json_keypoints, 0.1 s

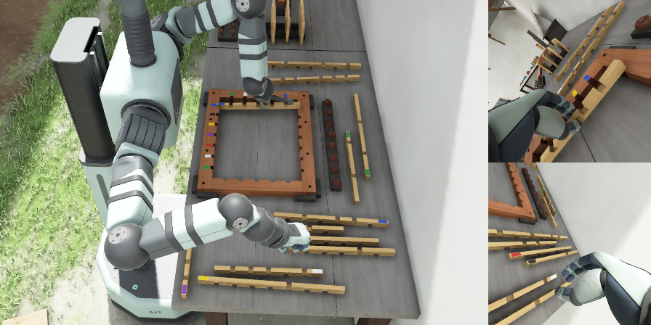R 435 -398 152, 0 1 -100, 90 44 0, 17, tips 13 24 105, 20 54 105, 5 54 106, -9 34 56. L 372 220 38, -2 10 -99, -1 -99 -10, 7, tips 13 -30 104, 20 -50 105, 5 -50 105, -9 -36 47. Base. Camera 342 -1006 1160, -2 65 -76, 100 4 1
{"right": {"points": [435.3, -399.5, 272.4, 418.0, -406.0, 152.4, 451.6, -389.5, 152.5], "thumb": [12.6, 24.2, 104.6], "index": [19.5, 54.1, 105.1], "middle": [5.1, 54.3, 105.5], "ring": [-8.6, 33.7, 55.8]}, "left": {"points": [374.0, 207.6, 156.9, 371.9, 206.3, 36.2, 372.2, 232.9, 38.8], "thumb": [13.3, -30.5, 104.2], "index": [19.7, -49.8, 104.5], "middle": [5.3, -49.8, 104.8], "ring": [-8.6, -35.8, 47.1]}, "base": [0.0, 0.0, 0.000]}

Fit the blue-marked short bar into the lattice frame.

{"right": {"points": [435.2, -399.5, 272.4, 417.6, -406.1, 152.4, 451.8, -389.4, 152.5], "thumb": [12.7, 23.9, 104.7], "index": [19.7, 54.9, 105.4], "middle": [5.1, 54.1, 105.4], "ring": [-8.6, 34.1, 55.6]}, "left": {"points": [374.2, 205.1, 155.5, 371.9, 207.3, 35.1, 372.3, 227.2, 37.1], "thumb": [16.0, -51.0, 95.6], "index": [18.4, -40.7, 101.4], "middle": [4.2, -40.6, 100.6], "ring": [-8.6, -35.8, 47.0]}, "base": [-0.2, 0.0, 0.000]}
